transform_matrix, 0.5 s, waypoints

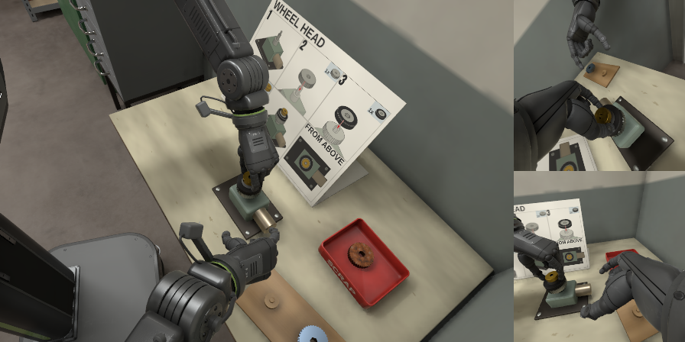R 464 -169 944, 9 70 -71, 99 -13 0, 45, tips 12 -1 105, 13 79 105, 5 36 62, -9 34 55, -18 33 50. L 498 -40 913, 0 1 -100, -15 99 1, 20, tips 16 -17 104, 14 -61 105, 6 -37 55, -8 -35 48, -18 -35 43. Base. Camera 374 -377 1458, 21 53 -82, 96 -25 9
right matrix: 0.087 0.992 0.091 0.464 0.701 -0.126 0.702 -0.169 0.708 0.003 -0.706 0.944; gripper: 0.045; thumb: 0.012 -0.001 0.105; index: 0.013 0.079 0.105; middle: 0.005 0.036 0.062; ring: -0.009 0.034 0.055; little: -0.018 0.033 0.050
left matrix: -0.989 -0.149 0.000 0.498 -0.149 0.989 0.013 -0.040 -0.002 0.013 -1.000 0.913; gripper: 0.020; thumb: 0.016 -0.017 0.104; index: 0.014 -0.061 0.105; middle: 0.006 -0.037 0.055; ring: -0.008 -0.035 0.048; little: -0.018 -0.035 0.043
base: 0.000 0.000 0.000

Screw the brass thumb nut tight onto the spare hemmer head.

right matrix: 0.087 0.992 0.091 0.464 0.701 -0.126 0.702 -0.170 0.708 0.002 -0.706 0.943; index: 0.012 0.079 0.105
left matrix: -0.708 -0.707 -0.008 0.496 -0.707 0.707 0.008 -0.041 0.000 0.011 -1.000 0.913; thumb: 0.013 -0.016 0.104; index: 0.013 -0.062 0.105; middle: 0.006 -0.036 0.062; ring: -0.008 -0.034 0.054; little: -0.018 -0.033 0.049
